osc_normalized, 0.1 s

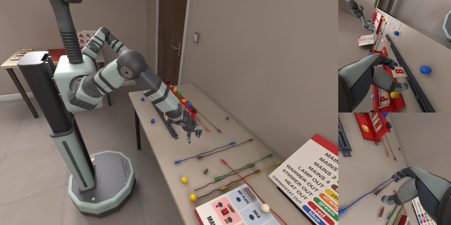R 527 -411 139, 6 -16 -99, 94 34 1, 52, tips 12 7 104, 20 72 105, 5 72 105, -8 34 55. L 458 228 109, 27 4 -96, -14 99 0, 52, tips 13 -7 105, 20 -72 105, 5 -71 105, -8 -34 55. Base. Camera 152 -857 714, 36 72 -60, 91 -40 7

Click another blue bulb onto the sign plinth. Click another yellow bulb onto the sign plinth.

[-0.060, -0.127, -0.035, -0.016, -0.009, 0.001, -0.30, 0.000, 0.000, 0.000, 0.000, 0.000, 0.000, 0.000, 0.000, 0.000, 0.000, 0.000, 0.000, -0.050, 0.003, -0.055, 0.002, -0.001, 0.022, -0.30, 0.000, 0.000, 0.000, 0.000, 0.000, 0.000, 0.000, 0.000, 0.000, 0.000, 0.000, 0.000, 0.000, 0.000, 0.000]
